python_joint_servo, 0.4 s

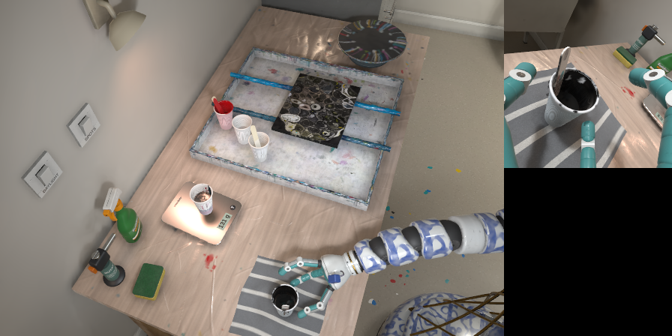R joints -30 -4 -6 26 12 -8 66, 608 179 117, 75 57 -34, 60 -80 0, 98, tips 0 -70 147, 50 29 146, -37 22 147. Torso joints 725. Camera 507 537 1164, 27 -52 -81, -92 -38 -6
arm.servo_j([-0.517, -0.063, -0.098, 0.457, 0.211, -0.148, 1.145])
arm.gripper.move(0.098)
arm.move_thumb(0.000, -0.070, 0.147)
arm.move_index(0.050, 0.029, 0.146)
arm.move_middle(-0.037, 0.022, 0.147)
torso.move(0.725)

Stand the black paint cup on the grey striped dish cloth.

arm.servo_j([-0.547, -0.106, -0.144, 0.548, 0.137, -0.225, 1.145])
arm.gripper.move(0.100)
arm.move_thumb(0.000, -0.072, 0.147)
arm.move_index(0.049, 0.029, 0.147)
arm.move_middle(-0.037, 0.021, 0.146)
